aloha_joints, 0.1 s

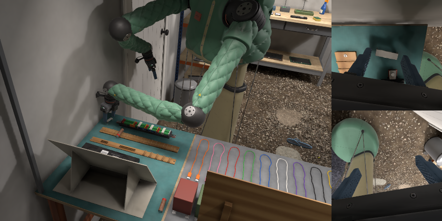R joints 83 -17 146 139 -50 -50 -121, 226 -395 86, -29 0 -96, -18 -98 5, 110. L joints 45 17 -76 90 47 -80 4, 686 -108 32, 6 -13 -99, -90 -44 0, 60. Torso joints 917. Base. Camera 1153 1152 1004, -47 -68 -57, -84 53 6
[0.794, 0.305, -1.325, 1.578, 0.820, -1.399, 0.074, 0.55, 1.450, -0.299, 2.555, 2.418, -0.868, -0.875, -2.108, 1.00, 0.917, 0.000, 0.000, 0.000]

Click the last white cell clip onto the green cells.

[0.785, 0.303, -1.329, 1.565, 0.812, -1.385, 0.068, 0.55, 1.450, -0.299, 2.555, 2.418, -0.868, -0.876, -2.108, 1.00, 0.917, 0.000, 0.000, 0.000]
